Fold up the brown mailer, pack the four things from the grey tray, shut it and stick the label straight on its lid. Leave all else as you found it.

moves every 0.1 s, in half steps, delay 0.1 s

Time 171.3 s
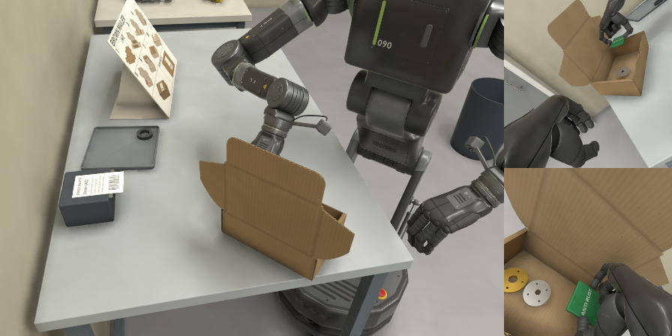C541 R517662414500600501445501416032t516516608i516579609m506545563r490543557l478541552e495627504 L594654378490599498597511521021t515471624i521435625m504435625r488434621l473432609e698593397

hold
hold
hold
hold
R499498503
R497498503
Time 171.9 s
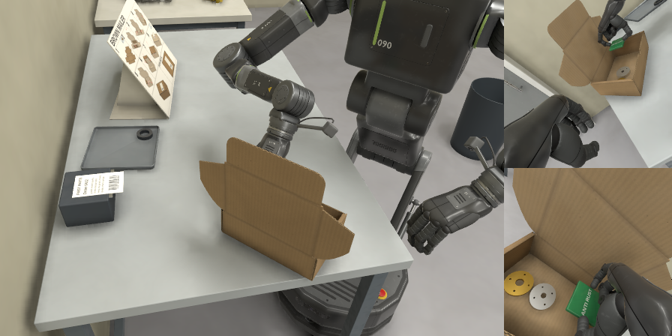C541 R518662413500600500446500416032t516516608i516579609m506545563r490543557l478541552e496627503 L594654378489599498597511521021t515471624i521435625m504435625r488434621l473432609e698593397

hold
hold
hold
R499534503
R499568503e510518513
R501588504
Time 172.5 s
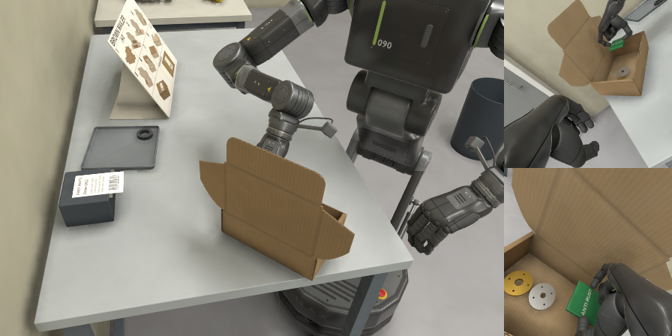C541 R518664413500600500446500416032t516516608i516579609m506545563r490543557l478541552e496628504 L594654378489599498597511521021t515471624i521435625m504435625r488434621l473432609e698593397

R501582502
R501570502
R499554503
R499540503
R501530502t500505499i501494498
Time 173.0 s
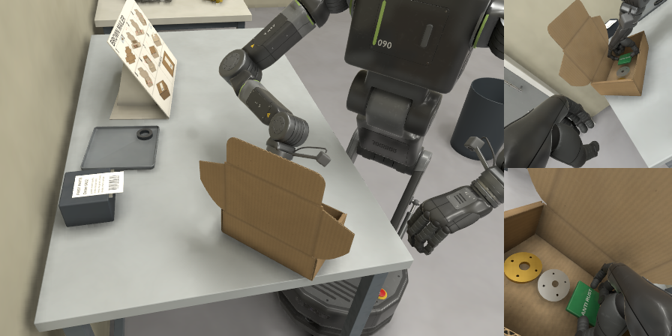C541 R518683413500600501446501416032t516516608i516579609m506545563r490543557l478541552e500634507 L594654378490599498597511521021t515471624i521435625m504435625r488434621l473432609e698593397

Rt500502500i500498500
Rt500499501i500500501
R499496503t500498502i500502503
R499492503t500497503i500503504
R499482503t500497504i500503505
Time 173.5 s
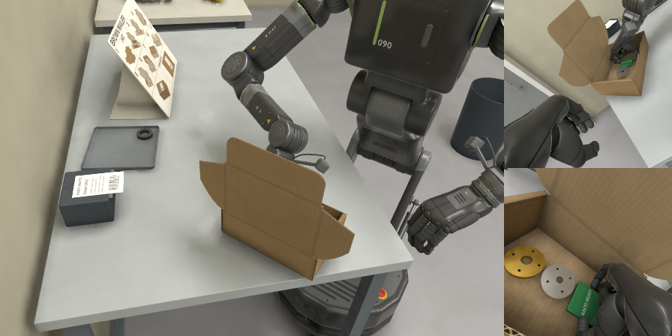C541 R518686413500600500446500416033t516515609i516579610m506545563r490543557l478541552e501635507 L594654378489599498597511521021t515471624i521435625m504435625r488434621l473432609e698593397

R499472503t500496507i500504507m500499502r500499501l500499501
R499458503i499504505m500499505r500498504l500499504
R497444503t499498504m500498507l500499503e483476494
R494424502m500499507r500497504l501498503
R491414505t500501498i500497496m500500506r500499506l501499505
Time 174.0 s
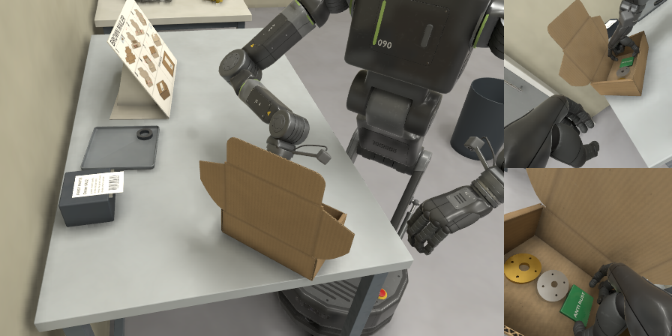C541 R518679413500600500446500416040t516509617i515586618m506544568r490541560l478540554e499633507 L594654378489599498597511521021t515471624i521435625m504435625r488434621l473432609e698593397

R480420514t500502498i500498500
R463436527t500505498i500495501m500500501r500501502l500500502
R439458543500502500500t500501497i500500499m500500501r500500501l500500501
R422478554500504500500t500502500i501496498m500500499
R411492563t500504500i501494497m500500497r500500498l500501498
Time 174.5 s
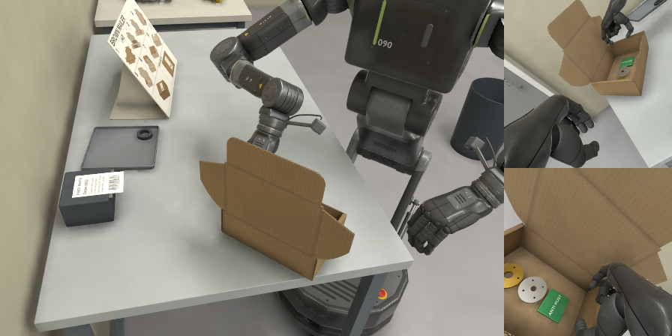C541 R511662418500600500446500416034t515513615i515581618m506543574r490540565l479539559e492625511 L594654378489599498597511521021t515471624i521435625m504435625r488434621l473432609e698593397

R407494564500504500500t500499498i500500497m500500501r500500501l501500500e470460583
R407496564t500500499i500501500m500500501r500500501e474456581
R409496563500504500500t500503499i500499500m500500499r500501499l500500499e479454579
R412498566500504500500t500498499i500502499m500500501r500501500l500500501
R414498572500504500500
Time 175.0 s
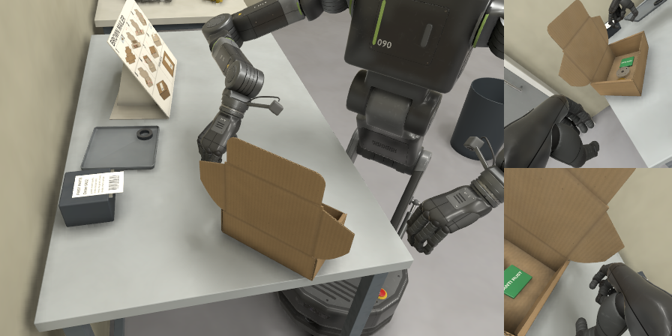C541 R486660434500600500443500418031t515516613i516579615m506543572r490540565l479539558e485613535 L594654378490599498597511521021t515471624i521435625m504435625r488434621l473432609e698593397

R421502578
R424504581500502500500
R428508584500504500500
R428508584
R428508584500504500500
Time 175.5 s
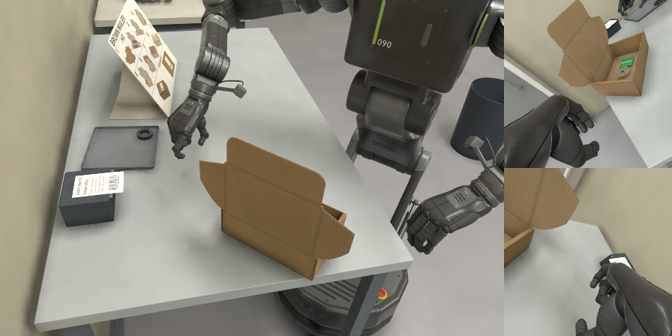C541 R468662452500600500441500419036t515512612i516582613m506543574r490541566l479539560e485604550 L594654378490599498597511521021t515471624i521435625m504435625r488434621l473432609e698593397

R428506584
R428506584500504500500
R428506584
R429508583
R431508581500502500500
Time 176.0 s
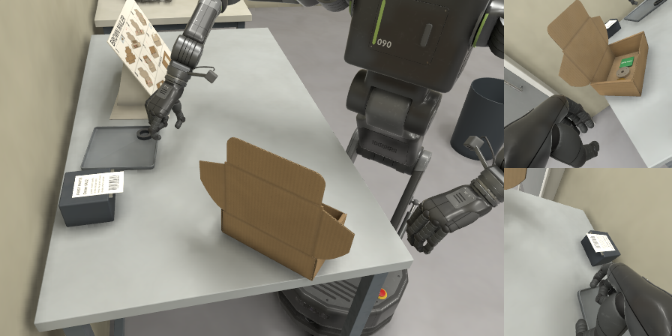C541 R448664475500600500439500421036t515512612i516582613m506543574r490541566l479539560e488588565 L594654378490599498597511521021t515471624i521435625m504435625r488434621l473432609e698593397

R429508583500504500500
R428506584500504500500
R428506584500504500500
R432506578
R459504548
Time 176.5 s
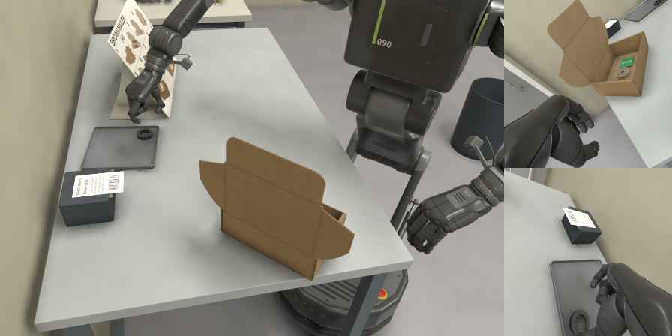C541 R432666494500600500437500423036t515512612i516582613m506543574r490541566l479539560e489582568 L594654378490599498597511521021t515471624i521435625m504435625r488434621l473432609e698593397

R482500520
hold
hold
hold
hold
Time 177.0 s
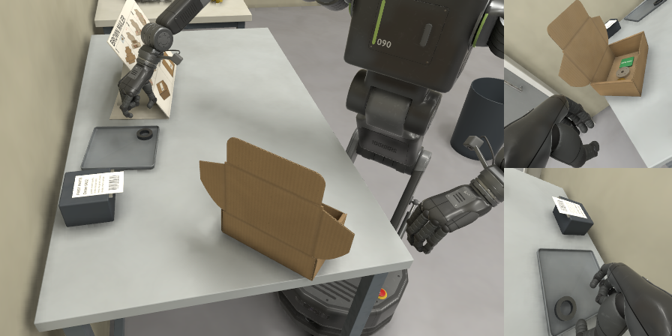C541 R426667501500600500436500423036t515512612i516582613m506543574r490541566l479539560e489582568 L594654378490599498597511521021t515471624i521435625m504435625r488434621l473432609e698593397

hold
R503498497
hold
R503498497
hold
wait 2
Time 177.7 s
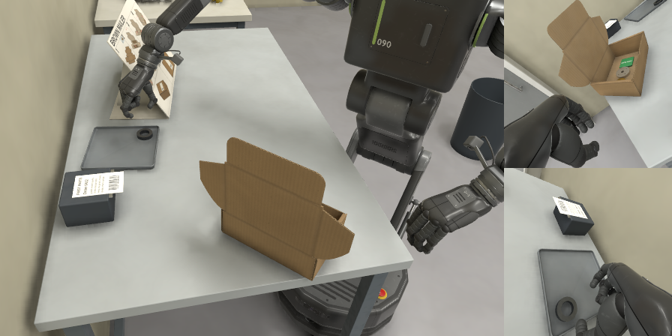C541 R426667500500600500436500423036t515512612i516582613m506543574r490541566l479539560e489582568 L594654378490599498597511521021t515471624i521435625m504435625r488434621l473432609e698593397

R501526497500508500500
R499554496500516500500
R500570496502518499500
R499562496501518502500
R499552496501514502500
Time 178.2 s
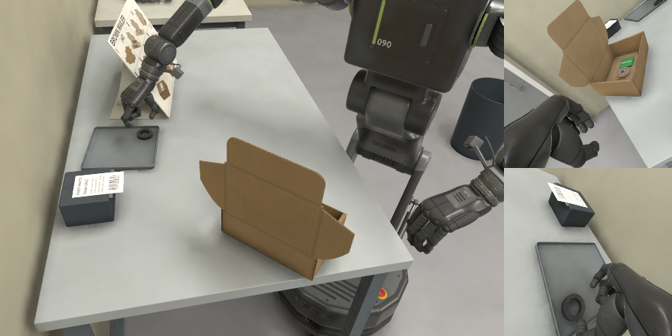C541 R426677500501600500429501429036t515512612i516582613m506543574r490541566l479539560e488588566 L594654378490599498597511521021t515471624i521435625m504435625r488434621l473432609e698593397

R499540498
R502532499
R500526500
R500514500
hold
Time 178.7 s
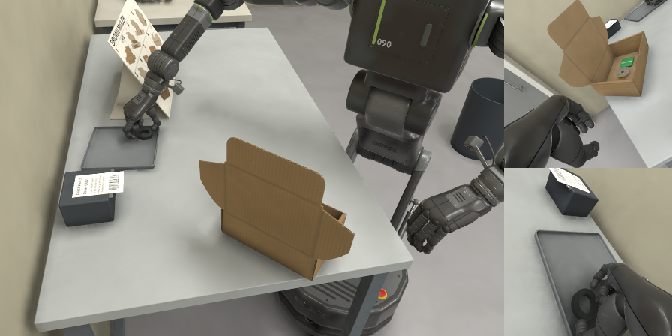C541 R426687499500600500426500433036t515512612i516582613m506543574r490541566l479539560e488595563 L594654378490599498597511521021t515471624i521435625m504435625r488434621l473432609e698593397

hold
R502500499500502500500t501503496i500498496
Rt501505495i501495495
R502500499
Rt500505498i500496498
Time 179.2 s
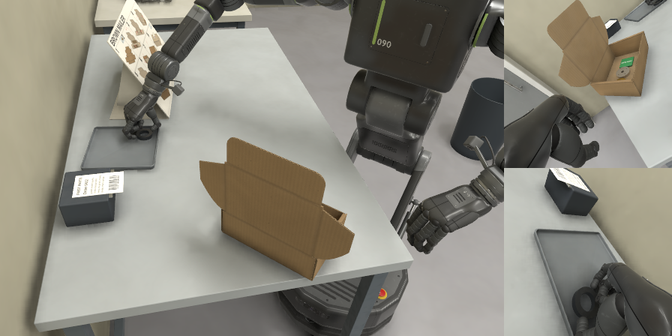C541 R426687500500600500425500433031t516515608i516578609m506543574r490541566l479539560e488595563 L594654378490599498597511521021t515471624i521435625m504435625r488434621l473432609e698593397

Rt500505499i500497499
Rt500501499i500498499
Rt501503499i501496499m500500498r500500499l500500499
Rt501506499i501493498m500500497r500500497l500500497
Rt500507499i501493498m500500497l501500497
R499500498t500508498i501492498m500500497r499500497
R500502500m500500497r499500497l501501497
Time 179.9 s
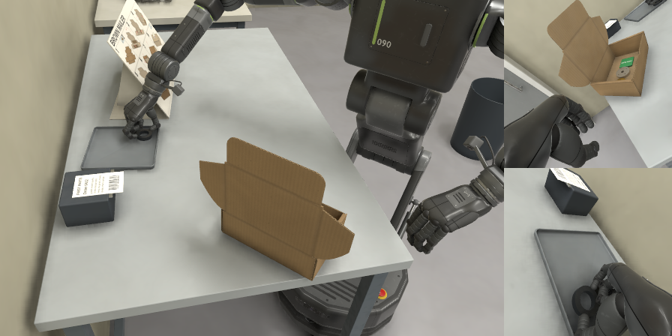C541 R426687500500600500425500433026t516518607i516575607m506543571r491541563l479539557e488595563 L594654378490599498597511521021t515471624i521435625m504435625r488434621l473432609e698593397

R502504499m500500497
R502508499m500500497r500500497l500500498
Rm500500497r500501497l500500498
hold
Rm500500497r500501497l500501498
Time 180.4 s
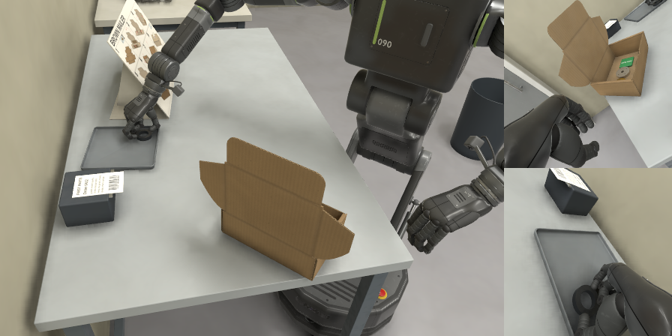C541 R426688500500600500425500433026t516519606i516575607m506544567r490541559l479540554e488596563 L594654378489599498597511521021t515471624i521435625m504435625r488434621l473432609e698593397

hold
hold
Rm500501498r500501499l500501499
R502500499
R502494499
R502490499
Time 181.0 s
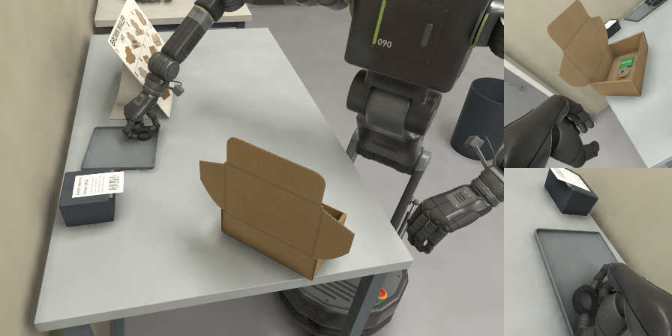C541 R426687500500600500425500433026t516519607i516575607m506544563r490542556l478541551e488596563 L594654378490599498597511521021t515471624i521435625m504435625r488434621l473432609e698593397

R500486500
R500482500
R502482499
R501478497
R501478497
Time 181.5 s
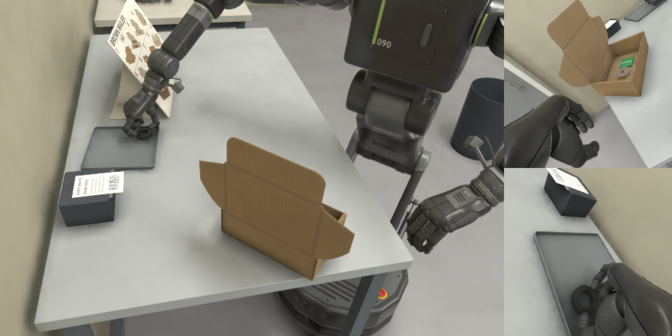C541 R426685500500600500425500433026t516520606i516575608m506545563r490542556l478542551e488594564 L594654378490599498597511521021t515471624i521435625m504435625r488434621l473432609e698593397

R500482500
hold
R502496499
hold
hold
R502482499
